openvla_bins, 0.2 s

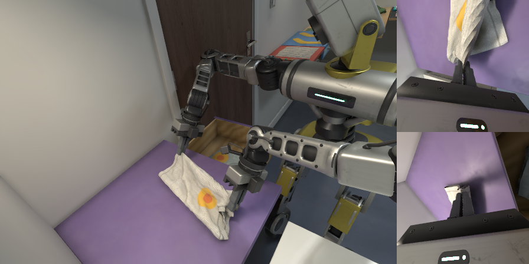R -65 73 809, -30 91 30, 78 5 62, 3. L 97 204 596, -29 90 31, 79 4 62, 4. Base. Camera 719, -15 -80 -58

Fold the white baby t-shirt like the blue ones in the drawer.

134 131 135 126 128 132 0 134 130 134 126 126 132 0 128 128 128
